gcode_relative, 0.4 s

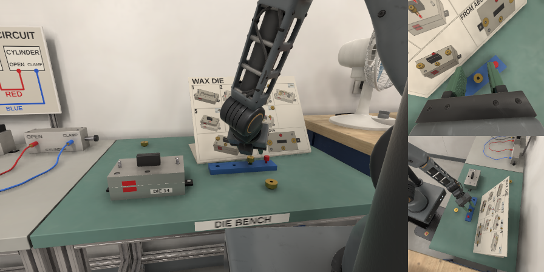R 456 85 74, 70 -33 -63, -42 -91 0, 44. Base. Camera -90 234 276, 95 -2 -30, -2 -100 -1

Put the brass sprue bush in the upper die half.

G91 G1 X-0.2 Y0.0 Z-13.3
